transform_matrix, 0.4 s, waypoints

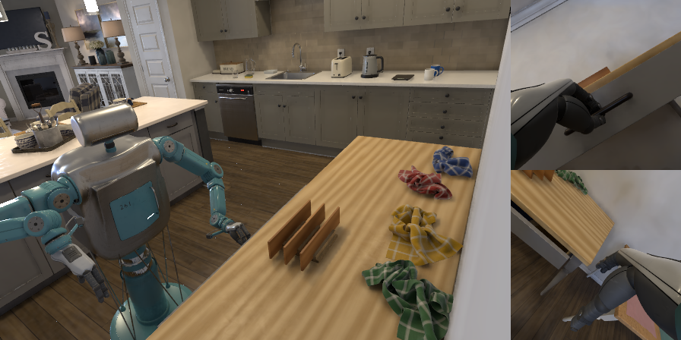R 442 -350 983, 0 0 -100, 100 0 0, 96, tips 15 -12 123, 21 106 124, 4 106 125. L 541 203 771, 81 -28 -52, -54 0 -84, 0, tips 16 -41 123, 22 -52 125, 5 -47 122. Base. Camera 1265 -598 1616, -56 71 -43, 81 58 -11
right matrix: 0.000 1.000 -0.001 0.442 1.000 0.000 0.000 -0.350 0.000 -0.001 -1.000 0.983; gripper: 0.096; thumb: 0.015 -0.012 0.123; index: 0.021 0.106 0.124; middle: 0.004 0.106 0.125
left matrix: -0.234 -0.544 0.806 0.541 -0.960 0.000 -0.279 0.203 0.151 -0.839 -0.522 0.771; gripper: 0.000; thumb: 0.016 -0.041 0.123; index: 0.022 -0.052 0.125; middle: 0.005 -0.047 0.122
base: 0.000 0.000 0.000

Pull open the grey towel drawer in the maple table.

right matrix: 0.000 1.000 0.000 0.441 1.000 0.000 0.000 -0.350 0.000 0.000 -1.000 0.984
left matrix: -0.239 -0.541 0.807 0.377 -0.959 0.003 -0.282 0.200 0.151 -0.841 -0.519 0.774; thumb: 0.019 -0.064 0.113; index: 0.019 -0.035 0.117; middle: 0.005 -0.045 0.121
